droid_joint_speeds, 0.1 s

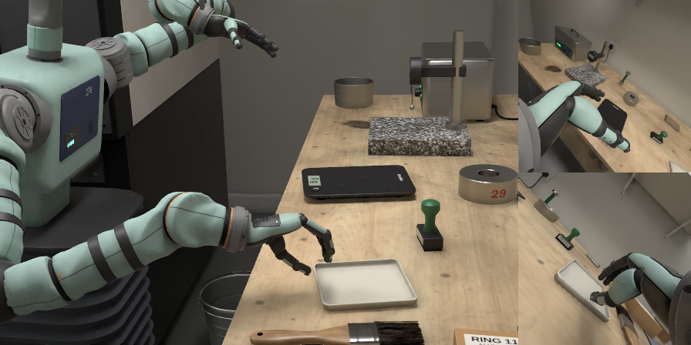R joints 24 53 -3 106 52 -44 27, 607 -331 49, 58 13 -80, 78 18 60, 24, tips 13 21 105, 18 57 105, 3 58 105. L joints 98 71 -45 143 109 -129 -142, 446 129 289, 67 -60 -44, -56 -79 24, 81, tips 13 10 103, 18 -89 104, 3 -89 105. Torso joints 210. Camera 718 -1306 528, -18 93 -33, 98 18 -4

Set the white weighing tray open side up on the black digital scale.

[-0.03, -0.02, 0.00, 0.02, -0.03, 0.01, 0.00, 0.71, 0.000, 0.000, 0.000, 0.000, 0.000, 0.000, 0.000, 0.000, 0.000, 0.00, 0.00, 0.00, 0.00, 0.00, 0.00, 0.00, 0.00, 0.000, 0.000, 0.000, 0.000, 0.000, 0.000, 0.000, 0.000, 0.000, 0.000]
